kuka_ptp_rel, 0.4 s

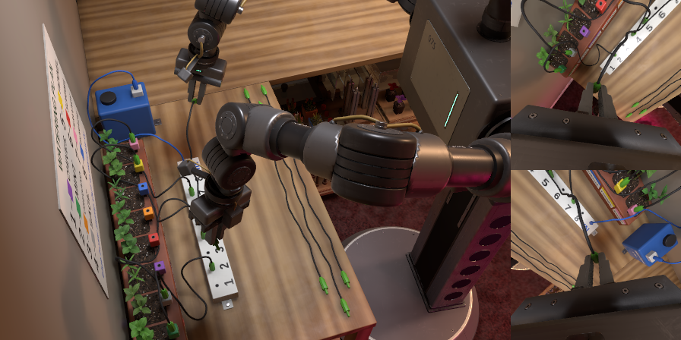R joints 114 23 -119 90 -66 10 87, 622 -219 250, 22 -1 -98, 91 -36 21, 11. L joints 119 14 -127 86 -63 18 103, 626 188 270, 20 8 -98, -82 -53 -21, 11. Torso joints 786. Camera 631 745 1196, -10 -60 -79, -99 17 -1

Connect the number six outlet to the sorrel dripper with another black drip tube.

R: PTP_REL {A1 -4.71, A2 0.62, A3 4.61, A4 -0.11, A5 9.54, A6 -6.46, A7 10.05}
R: GRIP(0.4)
L: PTP_REL {A1 -3.43, A2 1.69, A3 4.86, A4 -7.14, A5 7.02, A6 -4.72, A7 4.93}
L: GRIP(0.4)
